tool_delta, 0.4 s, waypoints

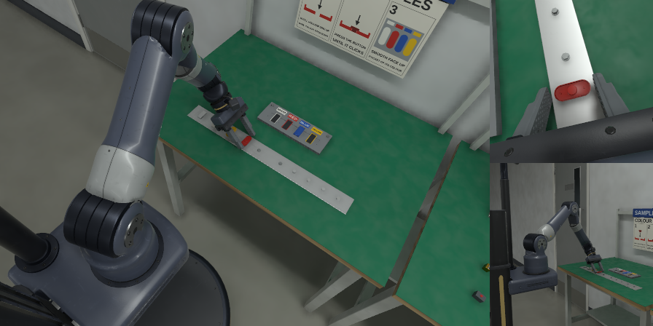R 59 829 631, 55 74 -39, -58 0 -81, 54. Base. Camera 849, 6 84 54, 100 -7 0

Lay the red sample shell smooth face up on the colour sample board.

R499500501 B500500500
